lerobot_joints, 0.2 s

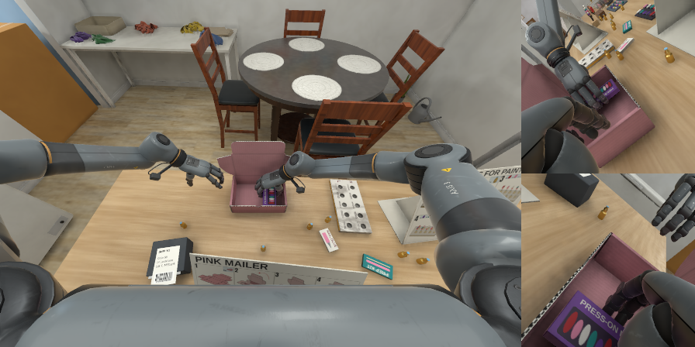R joints 64 43 -105 75 -37 28 91, 496 -38 45, -1 0 -100, 1 100 0, 53, tips 17 12 123, 27 81 125, 6 81 124, -16 82 121. L joints 72 73 -112 89 -26 41 73, 491 219 135, 0 -1 -100, 0 100 -1, 96, tips 17 12 122, 29 -106 124, 6 -107 125, -18 -107 121. Torso joints 797. Base. Head 0 54. Camera 123 0 721, 58 0 -81, 0 -100 0
{"right_j1.pos": 64.2, "right_j2.pos": 43.4, "right_j3.pos": -105.1, "right_j4.pos": 74.6, "right_j5.pos": -37.0, "right_j6.pos": 28.5, "right_j7.pos": 91.0, "right_grip.pos": 55, "right_thumb_x.pos": 17.1, "right_thumb_y.pos": 11.7, "right_thumb_z.pos": 123.2, "right_index_x.pos": 26.7, "right_index_y.pos": 81.2, "right_index_z.pos": 124.5, "right_middle_x.pos": 5.6, "right_middle_y.pos": 81.2, "right_middle_z.pos": 124.3, "right_ring_x.pos": -15.7, "right_ring_y.pos": 81.5, "right_ring_z.pos": 121.2, "left_j1.pos": 72.0, "left_j2.pos": 73.1, "left_j3.pos": -111.8, "left_j4.pos": 89.2, "left_j5.pos": -26.2, "left_j6.pos": 40.7, "left_j7.pos": 73.3, "left_grip.pos": 100, "left_thumb_x.pos": 17.3, "left_thumb_y.pos": 12.3, "left_thumb_z.pos": 121.6, "left_index_x.pos": 29.0, "left_index_y.pos": -105.8, "left_index_z.pos": 123.5, "left_middle_x.pos": 5.6, "left_middle_y.pos": -107.2, "left_middle_z.pos": 124.8, "left_ring_x.pos": -18.0, "left_ring_y.pos": -107.2, "left_ring_z.pos": 121.3, "t1.pos": 796.5, "forward.pos": 0.0, "left.pos": 0.0, "turn_left.pos": 0.0, "pan.pos": 0.0, "tilt.pos": 54.5}

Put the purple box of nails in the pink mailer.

{"right_j1.pos": 61.5, "right_j2.pos": 41.3, "right_j3.pos": -104.3, "right_j4.pos": 71.2, "right_j5.pos": -36.5, "right_j6.pos": 28.2, "right_j7.pos": 88.4, "right_grip.pos": 40, "right_thumb_x.pos": 17.6, "right_thumb_y.pos": 27.1, "right_thumb_z.pos": 121.4, "right_index_x.pos": 25.8, "right_index_y.pos": 71.4, "right_index_z.pos": 123.6, "right_middle_x.pos": 5.6, "right_middle_y.pos": 75.2, "right_middle_z.pos": 123.2, "right_ring_x.pos": -15.8, "right_ring_y.pos": 80.6, "right_ring_z.pos": 121.1, "left_j1.pos": 71.9, "left_j2.pos": 73.0, "left_j3.pos": -111.8, "left_j4.pos": 89.1, "left_j5.pos": -26.1, "left_j6.pos": 40.8, "left_j7.pos": 73.3, "left_grip.pos": 100, "left_thumb_x.pos": 17.4, "left_thumb_y.pos": 12.1, "left_thumb_z.pos": 121.7, "left_index_x.pos": 29.0, "left_index_y.pos": -106.1, "left_index_z.pos": 123.6, "left_middle_x.pos": 5.6, "left_middle_y.pos": -107.5, "left_middle_z.pos": 124.2, "left_ring_x.pos": -17.9, "left_ring_y.pos": -107.4, "left_ring_z.pos": 121.3, "t1.pos": 796.6, "forward.pos": 0.0, "left.pos": 0.0, "turn_left.pos": 0.0, "pan.pos": 0.0, "tilt.pos": 54.4}
